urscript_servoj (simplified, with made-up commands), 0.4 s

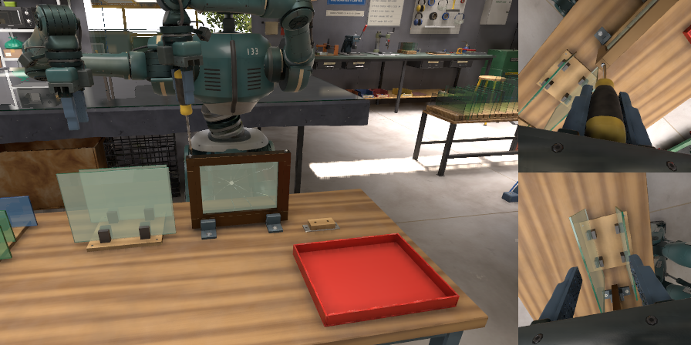R joints 103 78 -81 110 -79 110 -55, 373 -386 1073, 0 0 -100, -100 1 0, 57. L joints 124 -14 -99 63 127 -92 16, 392 -141 1123, -1 3 -100, 85 53 1, 29. Torso joints 379. Base. Camera 1179 -109 1279, -90 16 -41, 18 98 1
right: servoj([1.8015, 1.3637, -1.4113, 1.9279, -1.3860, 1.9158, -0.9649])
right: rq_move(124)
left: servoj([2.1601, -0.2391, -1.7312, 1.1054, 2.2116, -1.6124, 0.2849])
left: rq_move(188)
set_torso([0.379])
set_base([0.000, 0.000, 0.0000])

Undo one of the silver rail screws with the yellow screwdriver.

right: servoj([1.8008, 1.3639, -1.4119, 1.9257, -1.3866, 1.9156, -0.9671])
left: servoj([2.2390, -0.2382, -1.8545, 1.1247, 2.3681, -1.5168, 1.1448])
left: rq_move(252)
set_base([0.000, 0.000, -0.0001])
